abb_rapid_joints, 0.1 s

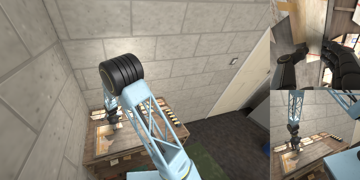R joints -42 39 -7 114 4 20 22, 580 358 57, 14 3 -99, 97 19 14, 40, tips 0 -33 176, 30 30 178, 0 31 178, -30 31 178. Torso joints 571. Base. Camera 26 199 885, 79 -4 -61, -5 -100 0
MoveAbsJ [-41.7,39.1,-7.2,114.0,3.7,19.7,22.0], vmax, fine, tool0;
g_MoveTo 40.0;
Set_thumb [0.0,-32.7,176.1];
Set_index [30.3,30.5,178.1];
Set_middle [0.0,30.6,178.1];
Set_ring [-30.3,30.7,178.1];
Set_torso [571.0];
Set_base [0.0,0.0,0.0];

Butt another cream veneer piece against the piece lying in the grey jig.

MoveAbsJ [-41.3,39.4,-6.9,113.4,3.6,20.0,21.5], vmax, fine, tool0;
g_MoveTo 40.5;
Set_thumb [0.0,-32.3,176.0];
Set_index [30.3,30.2,178.0];
Set_middle [0.0,30.3,178.0];
Set_ring [-30.3,30.4,178.0];
